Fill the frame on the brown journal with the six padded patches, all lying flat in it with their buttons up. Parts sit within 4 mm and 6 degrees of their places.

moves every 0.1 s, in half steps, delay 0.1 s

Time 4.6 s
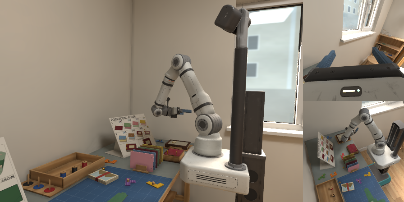C503 R565532608595507530531476408110e543450553

hold
R491500494500496500500
R476498485500492500500
R457498475501486501500
R443500463501482504474
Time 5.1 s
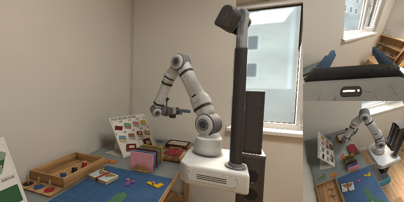C503 R560532605593507536536477410110e541450550

R432502452500476508500
R423502444501472513460
R421504438503472517460
R425508437502472521460
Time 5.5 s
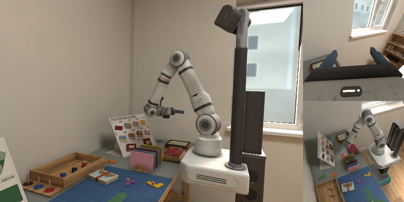C503 R544532593583514553555482419089e539446537

R430510434502472524460
R435512432500474525460
R439516431497474525460
R443518430494474525500
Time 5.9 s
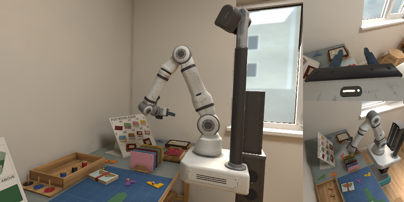C503 R529535579567528569573494432053e542443524

R446520427492474523500
R449522424487472518500
R453526422485470516500
R457528421482470513500
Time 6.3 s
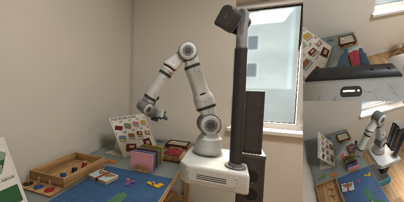C503 R518540562546542578586500450031e547441515

R461530422480470509500
R466532421482470507500
R470534420482470507500
R476536417480468506500
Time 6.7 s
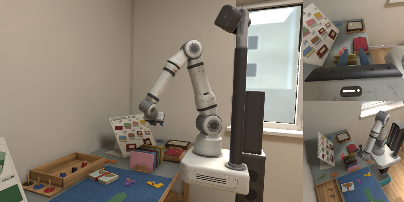C503 R511547545525554580596500470031e550440509

R480538418479468504500
R483538418479470504500
R487540417479470502500
R490542417479468502500
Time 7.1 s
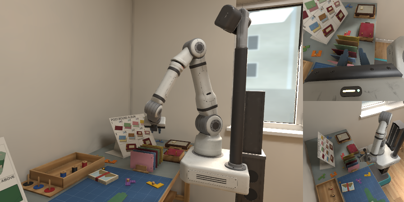C503 R507555527505566575600500494031e553440504

R493544417477468500500
R495544417479470499500
R500544415480470497500
R504546414480468497500
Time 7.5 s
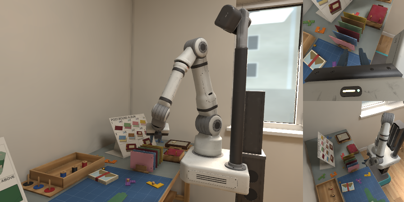C503 R506564509489576564599500517031e553440499

R508550412482466496500
R509556411486466494500
R510558419490470496500
R510556433493476496500
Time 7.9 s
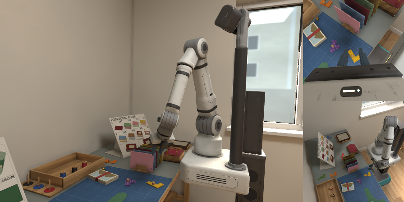C503 R508576490477582552592500540031e550444488

R507550456494484497500
R503546477497492500500
R501536493
R501526499
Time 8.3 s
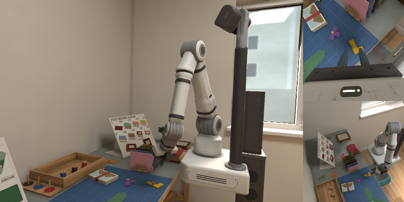C503 R509586484474583549588500547031e545449478

R500514500
R499506501
hold
hold
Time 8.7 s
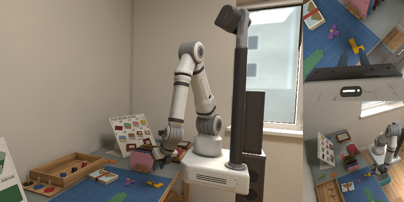C503 R509588484474584548588500547031e543450477

R500502500
R499516504
R496532510
R492546517
R489554520
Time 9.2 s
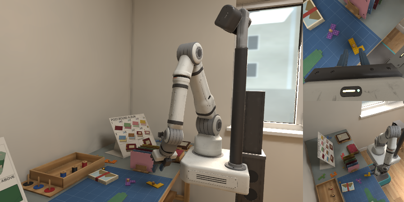C503 R508592486474584548588500547031e537454473

R489556523
R487554524
R489544523
R490534518
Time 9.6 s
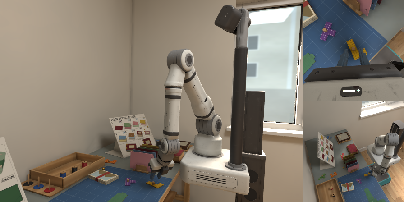C503 R506604491474584548588500547031e526464468

R493522513
R496512510
R499506504
hold
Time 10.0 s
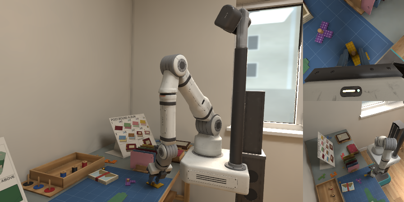C503 R504609493474584548588500547031e522467468

hold
hold
R500498500500500500469
hold
hold
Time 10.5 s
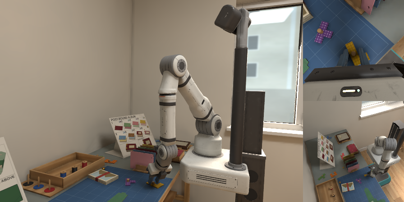C503 R504609493474584548588500547028e522467468

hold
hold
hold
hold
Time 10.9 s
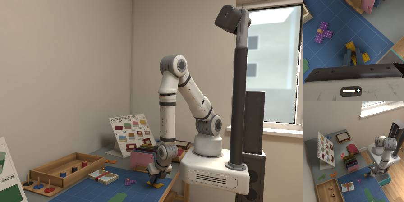C503 R504609493474584548588500547012e522467468

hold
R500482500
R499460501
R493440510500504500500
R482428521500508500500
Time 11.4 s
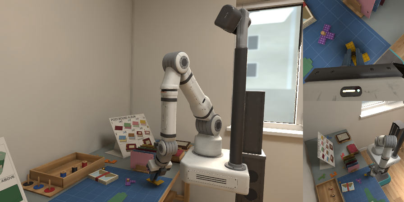C503 R504601494475584548589500546013e527460473

R465422538500514500500
R451424555500520500500
R441432565500522500500
R437440570503522500500
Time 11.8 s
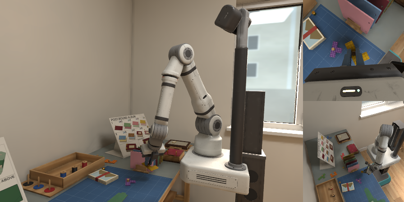C503 R494585505482584550594500534012e534449491

R437446575503522500500
R438450579501520501500
R445452584501518501500
R452450588501518501500
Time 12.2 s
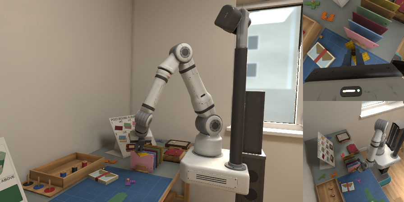C503 R481574522490584553598500519012e535446504

R464452594501518501500
R474452598503518500500
R485452600501518499500
R498456602500520500500
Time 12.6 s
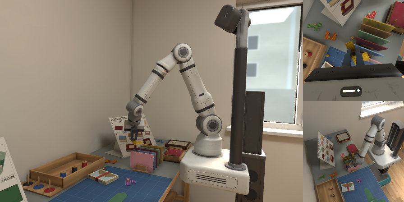C503 R475564543498584554600500505012e537444513

R513460603501520501500
R525462603503520500500
R537468599503522500500
R547474597501522501500
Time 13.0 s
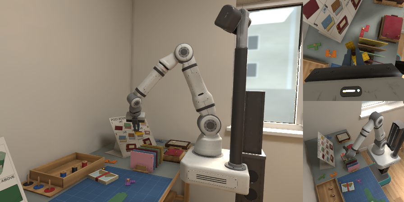C503 R480556565506584554599500489012e543442521

R557480596500522500500
R565484593501522499500
R570490589501522499500
R574496585501522499500
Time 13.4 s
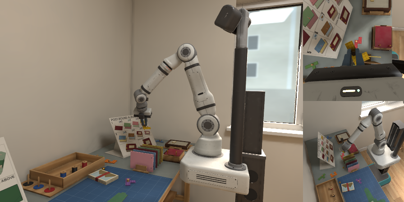C503 R493552585515584552596500473012e548441528

R577502585503522500500
R577506585503522500500
R577512582500522500500
R577516582500522500500
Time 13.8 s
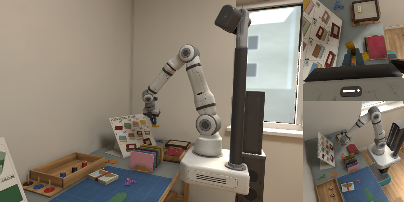C503 R510553604523584549590500457012e551441534

R575520580501520499500
R574524582501518499500
R570530583501516499500
R565536585501516499500
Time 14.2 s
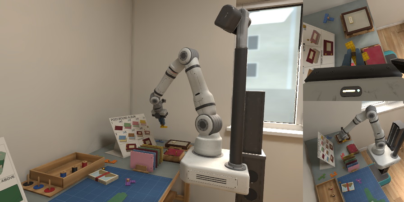C503 R526558622530584545583500445012e552444545

R558542586500514500500
R551546587500512500500
R541550589501510499500
R532556590503508500500
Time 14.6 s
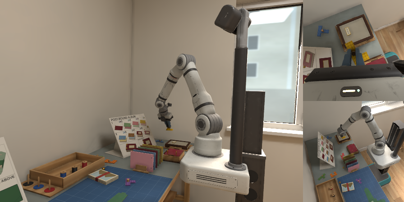C503 R537568641535584542577500437012e550452561

R520564590
R512570585500504500500
R507572566500504500500
R503568548
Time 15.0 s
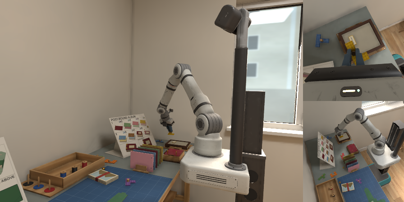C503 R541582658536584540575499433012e547464578

R500556525
R497546508
R497532500
R499520499
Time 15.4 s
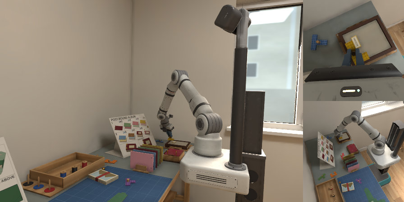C503 R541592662536584541575500434012e545471584

R500510500
hold
hold
hold
R501502499494502503500
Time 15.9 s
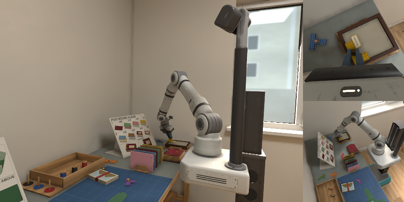C503 R541593662536584541575500434012e545472585

R501504501487502507500
R503504503484502510500
R503504503486502511500
R501512501484502510500
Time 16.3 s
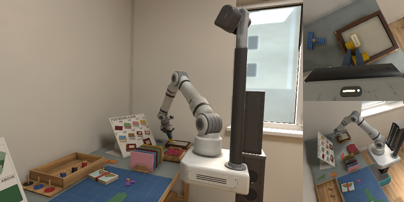C503 R542594662532589533574498433012e548473587

R500518503486502509500
R501520501492502506500
R500516500497500503500
R499512499
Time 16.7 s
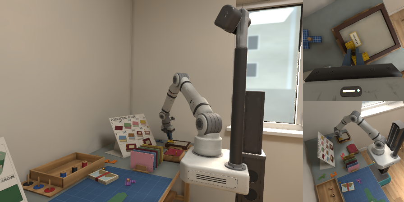C503 R542598663527593525573497432012e549475589

R500510500
R500510500
R501508499
R499506499
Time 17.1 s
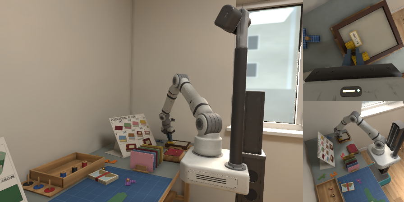C503 R542600663527593525573497432012e549477590

R499504499
R500504500
R500504500
hold
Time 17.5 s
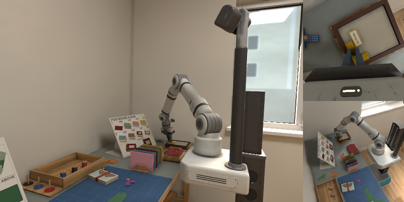C503 R541601662527593525573497432012e548477591

hold
R500500500500500500510
hold
hold
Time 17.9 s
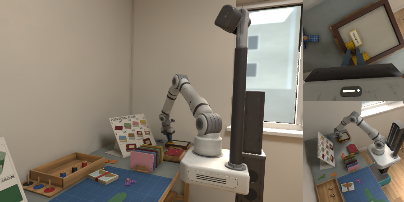C503 R541601662527593525573497432022e548477591

hold
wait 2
R500482500
R497462497
R479448487500496500500
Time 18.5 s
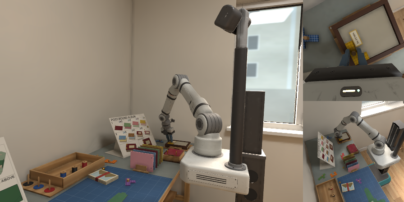C503 R541599663527593525573497432022e549475589

R455446478500490500503
R432448466500482500500
R418452458503476500506
R415458447503472500500
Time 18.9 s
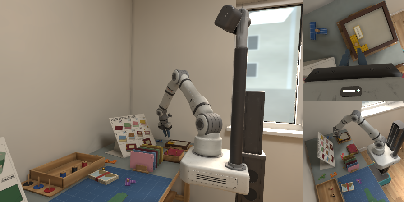C503 R530587657525593528580497440028e545467580

R416464437503468500503
R422470428503466500500
R426474421504466501500
R432478415504464501500
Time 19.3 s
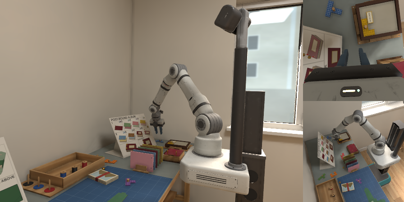C503 R513580642517592536592498460031e540459567

R435482413503464503500
R436486411501464501500
R436490411503462500500
R436494411503462500500
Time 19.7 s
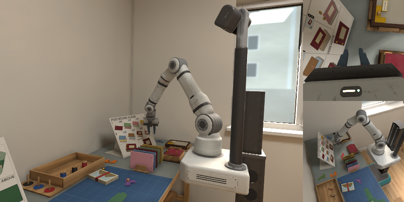C503 R498576623506591541599500487031e538453554

R436496411503462500500
R436500414501462501500
R435502415501462501500
R432508418501462501500
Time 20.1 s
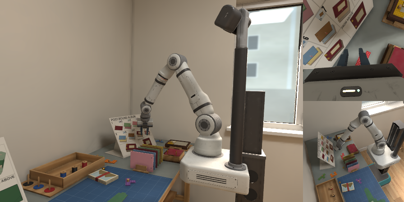C503 R484576604493590544599500516031e535450544

R428510423503462503500
R422514428504462501500
R415518433503462500500
R408524442501464501500
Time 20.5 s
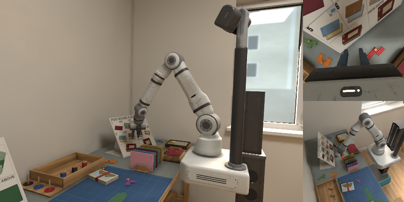C503 R468578588480588542590499543031e528452538

R401526452501466504500
R397528465503468503500
R394530476503472503500
R394532491501476504500
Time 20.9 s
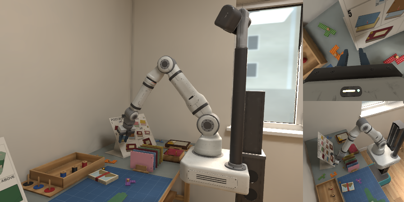C503 R446584578469587538576499564031e516461537

R397530502500480503500
R408526510501488501500
R421522515501492501500
R439518516
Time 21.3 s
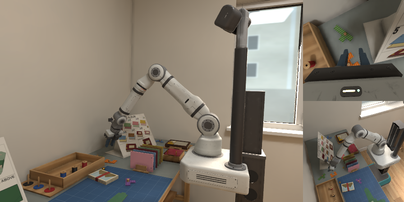C503 R425591578464587534568499573031e504472539

R456514513
R472512509
R484512504
R494508503
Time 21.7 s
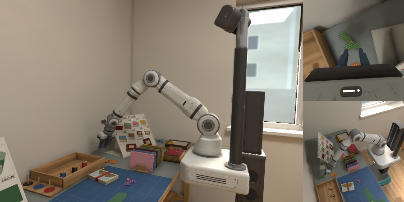C503 R416594580463587534567500574031e500478541

hold
R500498500
R500498500500498500500
hold
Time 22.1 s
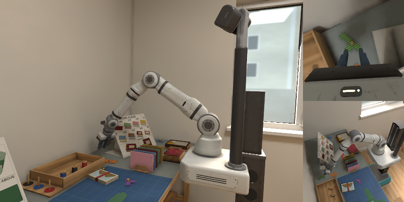C503 R416595581463587533566500575031e500478541

hold
R492514506
R480528511
R470544519
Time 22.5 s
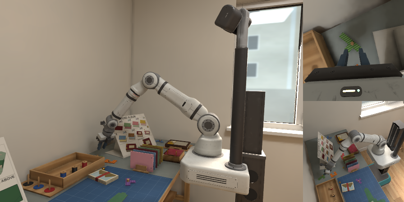C503 R414598582463587533566500575031e498481542

R468552521
R473546521
R480532517
R487520510
